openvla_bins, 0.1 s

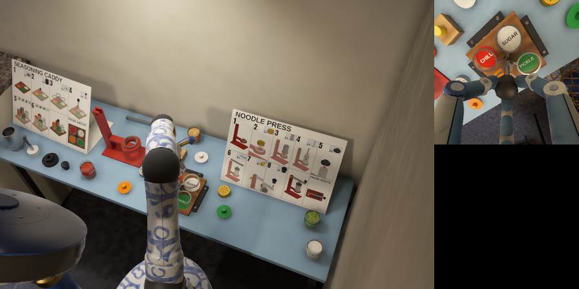R -160 91 1560, 5 60 80, -2 80 -60, 27, tips 0 -22 146, 19 11 145, -17 10 145. Base. Camera 2195, -5 -61 -79

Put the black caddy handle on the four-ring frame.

128 128 128 128 132 134 21 128 128 128 128 128 128 128 128 128 128 128 128
